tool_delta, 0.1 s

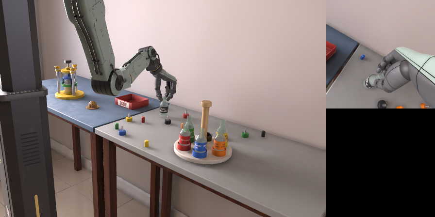R 20 457 1516, 0 100 0, 78 0 62, 18, tips 20 38 149, 30 76 149, 8 74 150, -13 49 79. Base. Camera 561, 1 32 95, 100 -4 0

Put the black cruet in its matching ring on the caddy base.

R500500500500500500498t500499500i500497500m500501500r500500500 B500500500
